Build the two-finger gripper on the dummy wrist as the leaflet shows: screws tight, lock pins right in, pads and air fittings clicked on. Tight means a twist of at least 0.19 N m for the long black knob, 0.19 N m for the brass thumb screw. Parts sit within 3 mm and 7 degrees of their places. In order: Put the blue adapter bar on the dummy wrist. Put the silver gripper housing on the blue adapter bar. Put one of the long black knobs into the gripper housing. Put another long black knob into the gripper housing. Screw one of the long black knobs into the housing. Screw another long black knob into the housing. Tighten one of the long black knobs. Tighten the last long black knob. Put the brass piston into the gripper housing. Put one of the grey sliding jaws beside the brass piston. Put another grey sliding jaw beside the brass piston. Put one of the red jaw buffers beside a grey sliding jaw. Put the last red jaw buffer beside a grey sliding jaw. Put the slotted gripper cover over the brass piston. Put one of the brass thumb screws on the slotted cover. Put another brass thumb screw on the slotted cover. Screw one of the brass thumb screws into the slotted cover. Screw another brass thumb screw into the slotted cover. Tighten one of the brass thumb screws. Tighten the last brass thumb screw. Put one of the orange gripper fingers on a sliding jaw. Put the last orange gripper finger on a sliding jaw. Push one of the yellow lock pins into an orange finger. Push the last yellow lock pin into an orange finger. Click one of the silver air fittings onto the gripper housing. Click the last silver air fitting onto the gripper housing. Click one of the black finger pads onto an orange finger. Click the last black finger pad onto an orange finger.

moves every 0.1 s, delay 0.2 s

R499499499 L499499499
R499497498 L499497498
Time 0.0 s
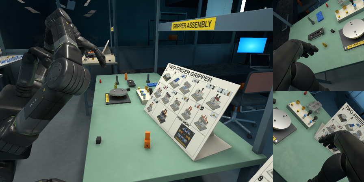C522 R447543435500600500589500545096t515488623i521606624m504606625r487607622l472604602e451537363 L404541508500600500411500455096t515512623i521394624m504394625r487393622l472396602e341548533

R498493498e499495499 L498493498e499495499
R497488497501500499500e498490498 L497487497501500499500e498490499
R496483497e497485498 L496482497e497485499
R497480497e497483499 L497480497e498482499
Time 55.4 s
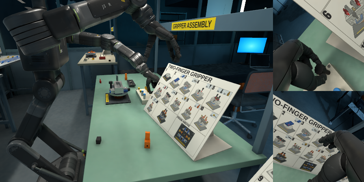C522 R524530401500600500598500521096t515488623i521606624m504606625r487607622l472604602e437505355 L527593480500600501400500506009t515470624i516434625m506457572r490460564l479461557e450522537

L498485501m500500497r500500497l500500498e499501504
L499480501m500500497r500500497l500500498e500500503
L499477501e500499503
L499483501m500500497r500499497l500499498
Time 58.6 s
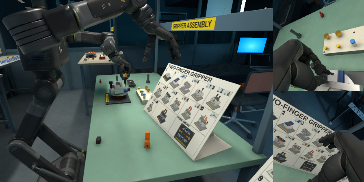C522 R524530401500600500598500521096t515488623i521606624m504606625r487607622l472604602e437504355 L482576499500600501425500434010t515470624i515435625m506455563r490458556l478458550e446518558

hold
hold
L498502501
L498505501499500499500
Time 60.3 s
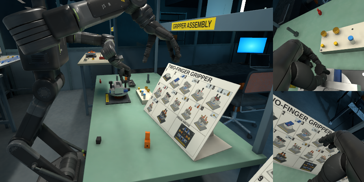C522 R524530401500600500598500521096t515488623i521606624m504606625r487607622l472604602e437504355 L482581499501600500425500433010t515470624i515435625m506455563r490458556l478458550e445522559

L499499501499545500500
L499499501500545500500e483486535
L499499501500545500500
L499499501499545500500
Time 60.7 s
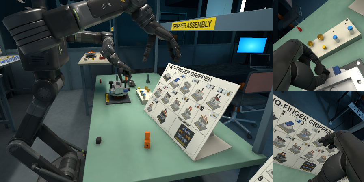C522 R524530401500600500598500521096t515488623i521606624m504606625r487607622l472604602e438505355 L482581499500600498402499479010t514470624i515435625m506455563r490457556l478458550e441517571

L499499501499542500500
L499498501499528500500
hold
hold
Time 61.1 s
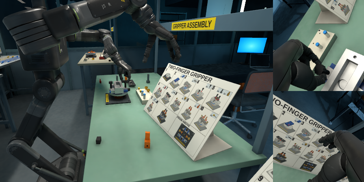C522 R524530401500600500598500521096t515488623i521606624m504606625r487607622l472604602e437505355 L482581499499600499407499538010t514470624i515435625m506455563r490457556l478458550e434513582

hold
hold
L499499501500501500500t501493498i501506499
Lt500501500i500501500
Li500499500
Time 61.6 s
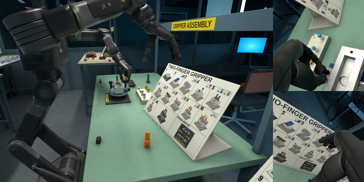C522 R524530401500600500598500521096t515488623i521606624m504606625r487607622l472604602e437505355 L482581499499600499412499547010t514470624i515435625m506455563r490457556l478458550e433512583

Lt500501500i500498500
Lt500502500i500498500
L499498501t500502500i500497500
L497490502t500507500i500495500m500501504r500502504l501502502e499491502
L494483503t500504500i500498500m500502507r500501503l501502505e498488502
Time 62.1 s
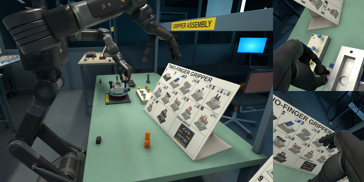C522 R524530401500600500598500521096t515488623i521606624m504606625r487607622l472604602e437505355 L482581499499600499412499548014t515473625i515432625m506455563r490457556l478458550e433511583

L491486505501499499500t500508500i500494500m500501508r500502507l500501504e496489506
L490495506501499498500t500511500i500489500m500500507l500501503
L491502504t500515500i500485500m500500505r500500504l500501504
Lr500500502l500501504
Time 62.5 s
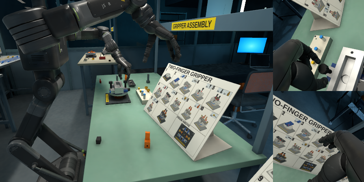C522 R524530401500600500598500521096t515488623i521606624m504606625r487607622l472604602e437504355 L480577500500600500412500547023t514480625i515427625m506456570r490459561l479460555e432508584

Li500495500r500500502
hold
Lr500500502l501500501
L499501501t501500500
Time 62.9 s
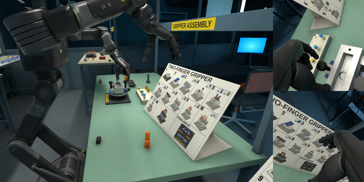C522 R524530401500600500598500521096t515488623i521606624m504606625r487607622l472604602e438505355 L479578501500600500412500547042t514493625i515414625m506457574r490459565l478461559e431508585

L499505502
L499508503
L498508503
L496505503
L493502503
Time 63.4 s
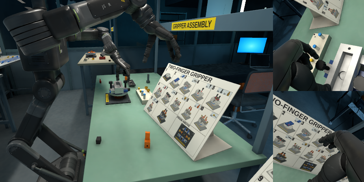C522 R524530401500600500598500521096t515488623i521606624m504606625r487607622l472604602e438505355 L479579501500600500412500547042t515493625i515414625m506457574r490459566l479461559e431510585

L491500502
L490499498
L488499496
L486499496
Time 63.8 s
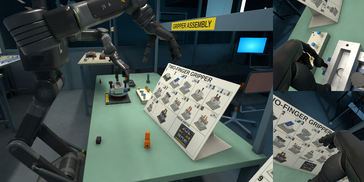C522 R524530401500600500598500521096t515488623i521606624m504606625r487607622l472604602e438505355 L477581502500600500412500547043t515493625i515412625m506457574r490459566l479461559e430511586

L486499500i502506501
L487500505i502509501
L490500509i501510501
L493500513i499511501
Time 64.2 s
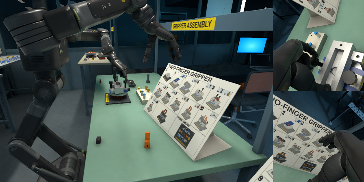C522 R524530400500600500598500521096t515488623i521606624m504606625r487607622l472604602e437505355 L473581500500600500412500547046t515493625i515408625m506457574r490459566l479461559e430512586

L498500515i499510500
L503500516
L508499514i498501500e497493502
L511499510i497497500e500493499
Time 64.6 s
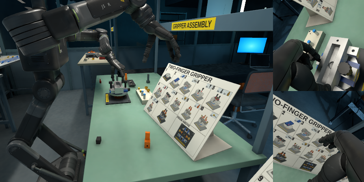C522 R524529400500600500598500521096t515488623i521606624m504606625r487607622l472604602e438505355 L470581503500600500412500548040t515493625i518418626m506457574r490459566l479461559e427512590

L512499504i497493500
L513500500i497490500
L511500496i497487500
L510500491i499485500
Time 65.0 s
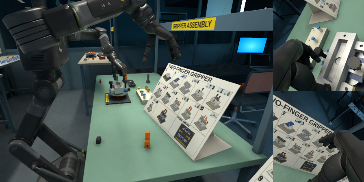C522 R524529401500600500598500521096t515488623i521606624m504606625r487607622l472604602e437504355 L473581507500600500412500547036t515493625i516425625m506457574r490459566l479461559e426510591

L505500487i500486499
L501499485i501490499
L496498487
L492498491500500500500i502501500
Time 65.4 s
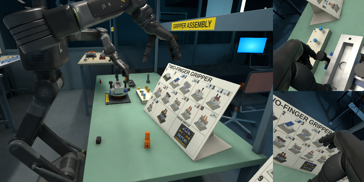C522 R524530401500600500598500521096t515488623i521606624m504606625r487607622l472604602e437505355 L477581505500600500412500547043t515493625i512411625m507457574r490459566l479461559e429510588

L490499495i502505501
L488499498i501506501
L488499501i501506501
L488499505i500507500
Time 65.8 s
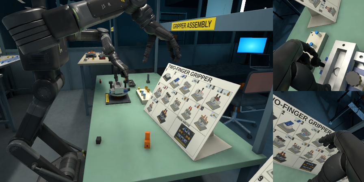C522 R524530400500600500598500521096t515488623i521606624m504606625r487607622l472604602e437504355 L475581501500600500412500547045t515493625i515408625m507457574r490459566l479461559e431511586

L490500509i500509500
L493500513i499510500
L498500516i498510500
L503500517
